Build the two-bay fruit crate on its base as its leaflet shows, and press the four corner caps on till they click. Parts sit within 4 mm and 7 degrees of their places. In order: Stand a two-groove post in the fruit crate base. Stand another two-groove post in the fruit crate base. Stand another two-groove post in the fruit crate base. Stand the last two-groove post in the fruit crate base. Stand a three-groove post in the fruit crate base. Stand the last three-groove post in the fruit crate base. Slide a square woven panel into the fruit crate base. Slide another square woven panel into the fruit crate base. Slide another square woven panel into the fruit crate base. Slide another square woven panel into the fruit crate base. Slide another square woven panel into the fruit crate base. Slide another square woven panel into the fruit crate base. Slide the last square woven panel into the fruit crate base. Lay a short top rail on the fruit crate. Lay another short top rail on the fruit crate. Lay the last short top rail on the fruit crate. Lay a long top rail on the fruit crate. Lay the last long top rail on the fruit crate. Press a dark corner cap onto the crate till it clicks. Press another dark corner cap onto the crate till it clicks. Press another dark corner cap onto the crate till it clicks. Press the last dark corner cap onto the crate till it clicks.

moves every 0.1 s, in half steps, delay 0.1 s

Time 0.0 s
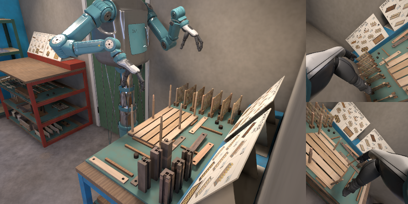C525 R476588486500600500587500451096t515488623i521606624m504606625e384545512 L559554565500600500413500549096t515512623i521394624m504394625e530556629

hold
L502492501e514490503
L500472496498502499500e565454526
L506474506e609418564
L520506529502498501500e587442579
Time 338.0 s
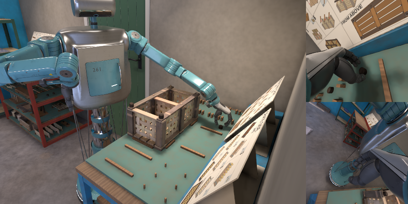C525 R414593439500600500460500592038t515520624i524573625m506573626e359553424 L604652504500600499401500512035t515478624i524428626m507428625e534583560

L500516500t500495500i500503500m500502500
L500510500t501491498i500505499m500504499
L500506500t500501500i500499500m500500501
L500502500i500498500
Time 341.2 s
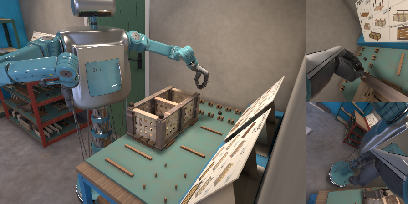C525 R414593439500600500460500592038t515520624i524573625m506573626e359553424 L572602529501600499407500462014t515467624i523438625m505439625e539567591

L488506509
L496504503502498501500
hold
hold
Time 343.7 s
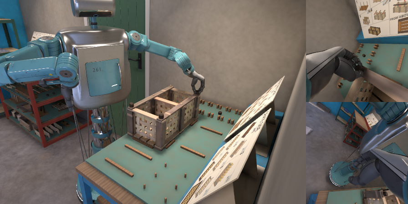C525 R414593439500600500460500592038t515520624i524573625m506573626e359553424 L569612531502600499408502462012t514467623i525441625m505439624e537569594

L500514500
hold
hold
L500514500t505469486i495516494m501516493
L500516500
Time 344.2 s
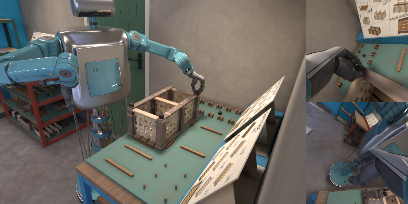C525 R414593439500600500460500592038t515520624i524573625m506573626e359553424 L569612531503600499408503461012t513467623i525441624m504439624e537570594

hold
hold
L500508500
L500500500
L500496500
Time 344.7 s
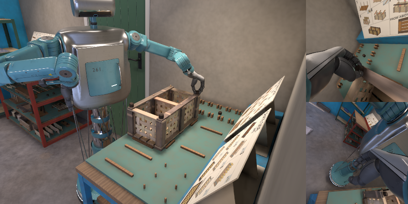C525 R414593439500600500460500592038t515520624i524573625m506573626e359553424 L569612531503600499408503461013t514467623i523439625m505439625e537570594

L500492500
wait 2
Lt504476490i498514494m500513494
Lt501492497i499505498m500505498
Lt500501500i500499500m500499500
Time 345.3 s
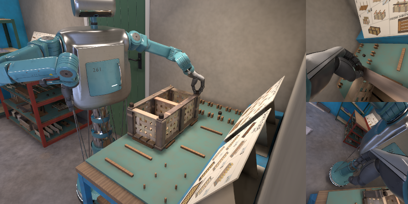C525 R414593439500600500460500592038t515520624i524573625m506573626e359553424 L569612531502600500408502462014t514467624i524439625m506439625e537570594

Lt500501500i499498500
Lt500501500i499498500m500498500
Lt500501500i500498500m500498500
L500500500t500505500i500495500m500495500
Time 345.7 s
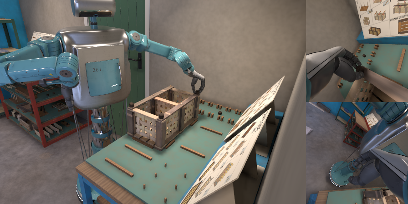C525 R414593439500600500460500592038t515520624i524573625m506573626e359553424 L569611531503600499408502462020t514471624i523436626m505436626e537569594

Lt501506500i500494500m500494500
Lt501504500i500496500m501496500
hold
L500498500t501502501i501498500m501498500
L500480500t500504501i501496500m500496500
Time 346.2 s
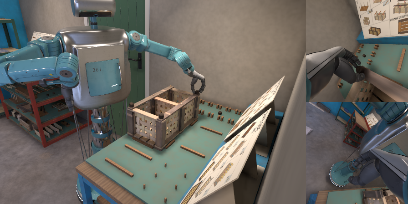C525 R414593439500600500460500592038t515520624i524573625m506573626e359553424 L569611531502600499408502462030t515476624i523430626m506430626e537569594

L504460500500502500500
L523448504500510500500t500502500i500498500
L547450505499520497500
L569478508500528496500
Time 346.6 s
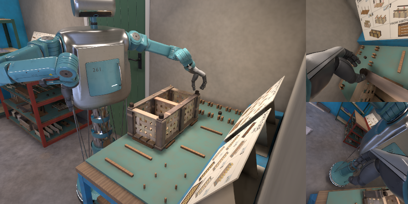C525 R414593439500600500460500592038t515520624i524573625m506573626e359553424 L571604531502600499407502464038t515479625i524427626m506427626e538567594

L581510510501536494500
L585532512499540493500
L583540511498540492500
L580546512498540492500
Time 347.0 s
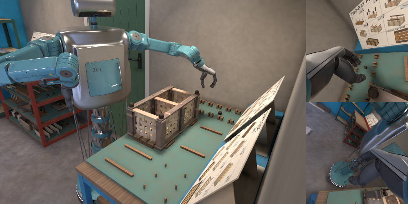C525 R414593439500600500460500592038t515520624i524573625m506573626e359553424 L587604533505600499401505487038t515480625i524427626m506427626e537561600

L576552514499540493500
L572556519499540493500
L567562523498540492500
L559568530498540492500
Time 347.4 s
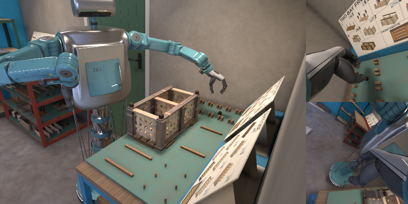C525 R414593439500600500461500592038t515520624i524573625m506573626e359553424 L601613535509600496401509512038t515480625i524427626m506427626e536560604

L549572536499542493500
L537578541499542493500
L527580542499538493500
L518576537499532493500
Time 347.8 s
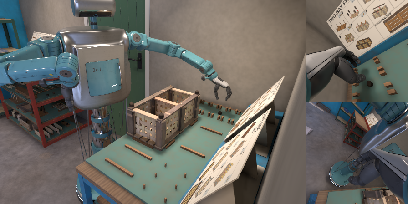C525 R414593439500600500461500592038t515520624i524573625m506573626e359553424 L613628542512599492411514543038t515480625i524427626m506427626e535563604

L514566528498526495500
L508554518500516496500
L506542510
L503524504501502498500
